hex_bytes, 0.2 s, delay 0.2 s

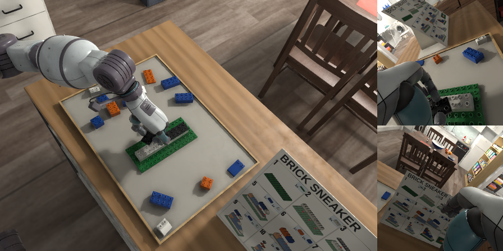R 212 483 -16, 0 100 0, 82 0 57, 119, tips 21 -14 152, 30 130 154, 6 130 155. L -24 791 420, 0 100 1, -90 0 44, 13, tips 24 -34 134, 27 -80 135, 9 -56 80. Base. Camera 848, 10 85 51, 99 -12 0

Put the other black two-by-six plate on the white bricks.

8008008008008008000008008008008008008008008008008977C082980B804960FFF800800800800800800800800800800800800
